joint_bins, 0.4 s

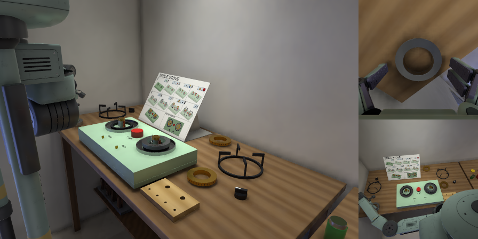R joints -89 91 88 61 90 93 85, 572 557 40, 0 0 -100, -84 -54 0, 120. Torso joints 619. Base. Camera -51 -640 445, 76 57 -31, 61 -79 3

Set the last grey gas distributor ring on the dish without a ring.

128 126 129 129 129 126 127 255 128 128 128 128
